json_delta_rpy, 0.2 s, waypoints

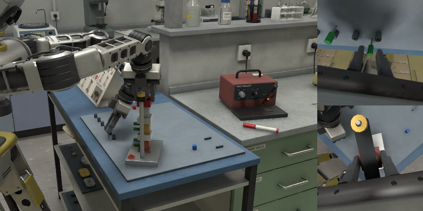R 503 63 222, 2 38 -92, 100 -5 0, 44. L 354 184 56, -48 -12 -87, 26 -97 0, 27. Base. Camera 627 -1059 607, -6 94 -34, 100 7 0

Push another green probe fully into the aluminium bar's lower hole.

{"right": {"position": {"x": 0.0, "y": -0.1, "z": -6.9}, "rotation": {"roll": -0.5, "pitch": 0.3, "yaw": 0.0}, "grip": 0.32}, "left": {"position": {"x": 0.0, "y": 0.0, "z": -1.0}, "grip": 0.06}, "base": {"forward": 0.0, "left": -0.1, "turn_left": 0.0}}
